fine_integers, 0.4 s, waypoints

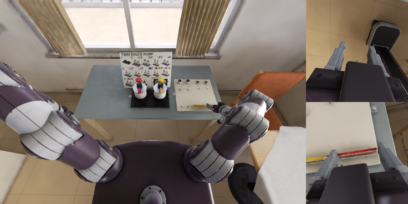R 493 -481 40, 70 1 -71, 0 -100 -2, 94. L 275 465 215, -1 -1 -100, 2 -100 1, 54. Base. Head 0 58. Camera 11 0 868, 53 0 -85, 0 -100 0
49341,-48114,4018,-28922,83,-11859,9398,27451,46538,21474,31310,382,-97,5380,0,0,0,12,10138

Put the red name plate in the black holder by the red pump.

49741,-48114,3418,-28939,106,-11889,9400,27445,46627,21454,31288,372,-58,5380,-57,14,0,-20,10124
